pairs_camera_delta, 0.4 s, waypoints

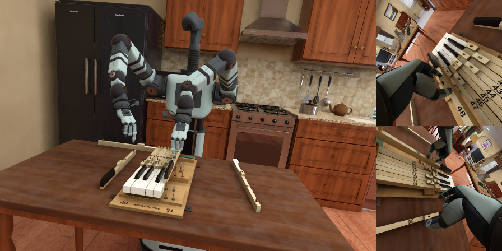R -242 49 935, -9 97 23, 60 24 -77, 43, tips 12 1 104, 13 77 105, 6 36 62, -8 33 56. L -50 105 869, -9 96 26, 12 -25 96, 19, tips 12 -16 104, 13 -59 105, 6 -37 59, -8 -30 54. Base. Camera 410, 10 -97 -23

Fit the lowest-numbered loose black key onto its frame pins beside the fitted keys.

R: position x=+0 y=+0 z=+0 grip=-1 thumb thumb_x=+0 thumb_y=+0 thumb_z=+0 index index_x=+0 index_y=+0 index_z=+0 middle middle_x=+0 middle_y=+0 middle_z=+0 ring ring_x=+0 ring_y=-1 ring_z=-1 | L: position x=+0 y=+4 z=+1 rotation rx=+0.0 ry=+0.0 rz=+0.0 grip=-15 thumb thumb_x=+1 thumb_y=-16 thumb_z=-4 index index_x=+2 index_y=+16 index_z=-4 middle middle_x=+0 middle_y=+0 middle_z=+0 ring ring_x=+0 ring_y=+0 ring_z=+0 | base forward=+0 left=+0 turn_left=+0.0
